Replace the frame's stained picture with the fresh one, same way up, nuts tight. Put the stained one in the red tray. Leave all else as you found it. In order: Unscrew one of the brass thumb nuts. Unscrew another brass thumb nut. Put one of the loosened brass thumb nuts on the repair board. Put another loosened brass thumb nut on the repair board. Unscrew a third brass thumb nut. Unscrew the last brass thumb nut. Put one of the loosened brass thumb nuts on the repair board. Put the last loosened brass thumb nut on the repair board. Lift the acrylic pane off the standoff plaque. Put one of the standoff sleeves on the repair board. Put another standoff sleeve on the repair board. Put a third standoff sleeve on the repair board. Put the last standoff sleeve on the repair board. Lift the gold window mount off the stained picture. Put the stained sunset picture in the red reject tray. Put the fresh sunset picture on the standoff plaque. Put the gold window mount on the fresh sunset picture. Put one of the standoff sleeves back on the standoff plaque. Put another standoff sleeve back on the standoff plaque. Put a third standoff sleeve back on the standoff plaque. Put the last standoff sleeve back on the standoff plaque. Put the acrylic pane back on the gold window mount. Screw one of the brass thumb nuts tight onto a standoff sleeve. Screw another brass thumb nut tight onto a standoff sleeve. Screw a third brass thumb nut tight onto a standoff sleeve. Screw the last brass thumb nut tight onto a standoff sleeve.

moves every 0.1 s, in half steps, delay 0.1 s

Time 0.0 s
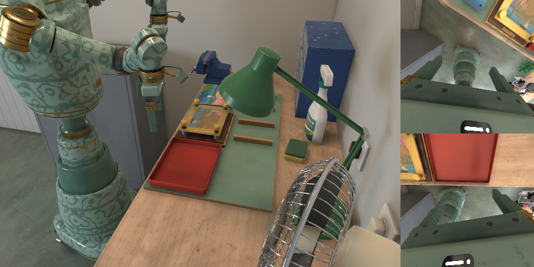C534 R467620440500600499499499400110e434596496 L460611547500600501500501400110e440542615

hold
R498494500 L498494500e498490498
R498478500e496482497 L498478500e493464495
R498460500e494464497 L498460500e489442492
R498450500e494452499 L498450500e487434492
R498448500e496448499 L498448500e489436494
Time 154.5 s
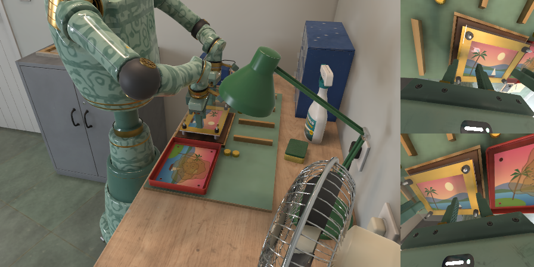C534 R500648479505598520476521405041e466574405 L508649517495598480476480405041e498598599

hold
R499500508 L494500497
R496502510 L494500499
R497504508 L494502499
R497506506 L494504497
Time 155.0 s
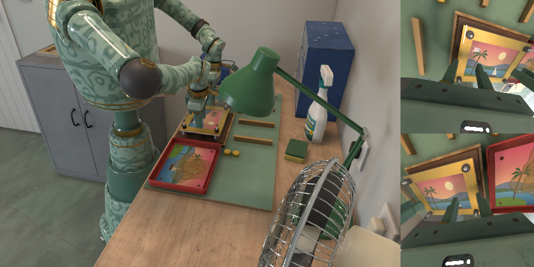C534 R499649479505598520475520405041e466574406 L508650518495598480476480405041e497598600

R499508504 L497506495
R499508504 L497508495
R499506506
hold
hold
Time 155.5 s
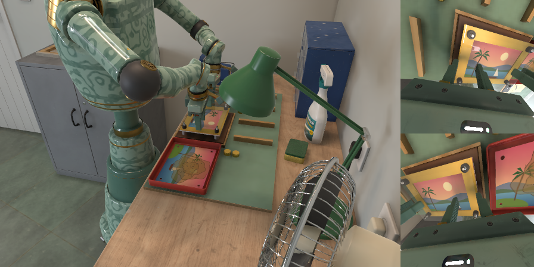C534 R499650479505598520475520405041e466575406 L508651518495598480476480405041e497599600

R501502504 L499500496
R501504504 L499504496
R501506504 L499506496
R499508504502500500516 L496506497498500500516
hold
hold
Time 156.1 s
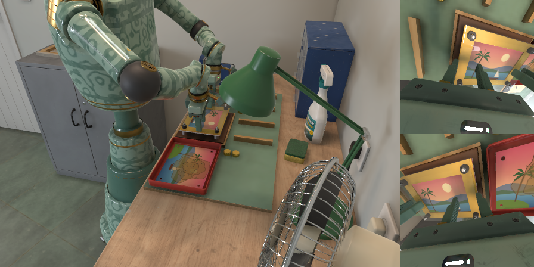C534 R499652479505598520476521405046e465576406 L508653518495598480476479405049e496599600

L500500500
hold
R500492500 L500494500
R498486500 L500486500
R498478500 L500478502
R503474496498500500500 L502474502
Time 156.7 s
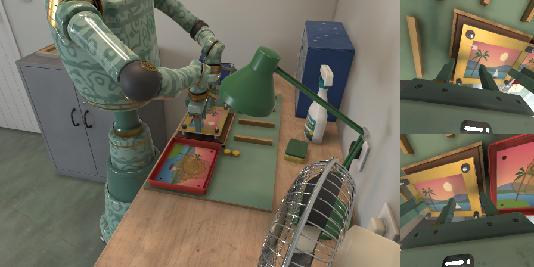C534 R499650480505598521475521405057e465575406 L508651517495598480476479405057e497598600

R517474481496500501500 L523472508504500501500
R536478464491500503476 L548476514508502499476
R554488446489500502500 L574488520511500498500
R566496434489500502500 L589496525513500496500e521482485
R569500426488500502500 L595498528513500496500
